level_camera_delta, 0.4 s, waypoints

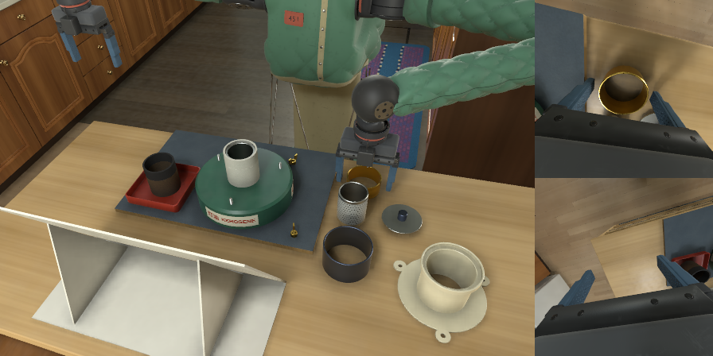R -438 439 916, 0 100 0, 94 0 -34, 110. L 176 638 663, 0 100 0, 94 0 -34, 98. Camera 663, -4 68 73, 100 6 0

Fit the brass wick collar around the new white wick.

R500500500500500500500 L500499500500500500467
